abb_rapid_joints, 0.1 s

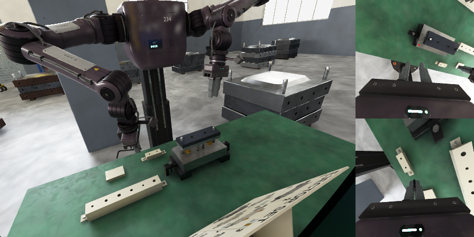R joints 81 55 -110 106 -70 3 72, 352 -232 96, -26 11 -96, 89 -36 -28, 5. L joints 119 46 -123 133 -59 6 9, 359 124 248, 4 -16 -99, 25 -95 17, 25. Torso joints 850. Base. Camera 901 -290 481, -82 36 -45, 44 90 -7
T_ROB_R: MoveAbsJ [81.0,55.0,-110.1,106.2,-69.5,3.0,71.8], vmax, fine, tool0;
T_ROB_R: g_MoveTo 4.5;
T_ROB_L: MoveAbsJ [119.4,46.0,-122.7,133.2,-58.9,6.1,8.8], vmax, fine, tool0;
T_ROB_L: g_MoveTo 24.8;
Set_torso [849.6];
Set_base [0.0,0.0,0.0];

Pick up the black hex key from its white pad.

T_ROB_R: MoveAbsJ [80.4,53.5,-105.5,101.2,-71.1,15.6,82.0], vmax, fine, tool0;
T_ROB_R: g_MoveTo 0.0;
T_ROB_L: MoveAbsJ [115.6,42.4,-120.5,132.7,-51.4,1.7,12.2], vmax, fine, tool0;
